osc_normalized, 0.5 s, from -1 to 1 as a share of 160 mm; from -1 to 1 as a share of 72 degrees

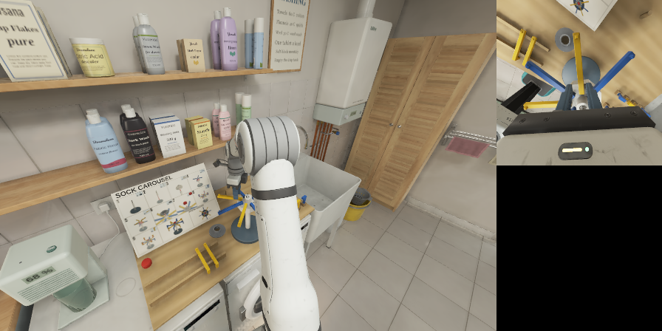R 590 -82 1128, 0 0 -100, 80 -60 0, 26. Base. Camera 7 114 1658, 78 -34 -52, -40 -92 0

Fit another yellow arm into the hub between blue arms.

[-0.493, 0.401, -0.047, -0.003, 0.001, -0.251, 0.48, 0.000, 0.000, 0.000]
